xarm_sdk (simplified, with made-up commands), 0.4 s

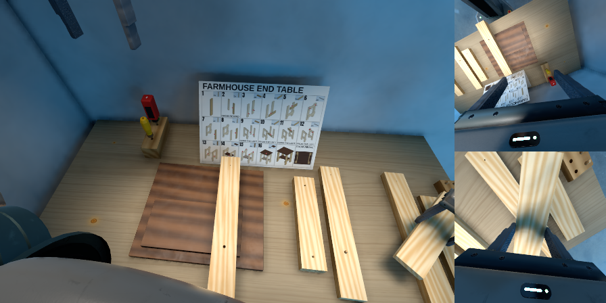R 537 -511 109, 0 0 -100, -54 -84 0, 77. L 469 398 590, 0 0 -100, 0 100 0, 128. Base. Head 19 53. Camera 125 23 802, 57 19 -80, 32 -95 0
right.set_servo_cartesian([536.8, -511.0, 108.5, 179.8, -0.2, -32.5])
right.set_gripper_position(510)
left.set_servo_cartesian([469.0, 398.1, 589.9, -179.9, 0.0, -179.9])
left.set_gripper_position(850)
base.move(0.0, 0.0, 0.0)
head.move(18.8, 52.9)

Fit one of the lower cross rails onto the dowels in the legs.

right.set_servo_cartesian([514.4, -424.5, 109.2, 180.0, -0.2, -65.5])
right.set_gripper_position(443)
left.set_servo_cartesian([468.7, 398.4, 589.9, -179.8, 0.0, -179.9])
base.move(0.0, 0.1, 0.0)
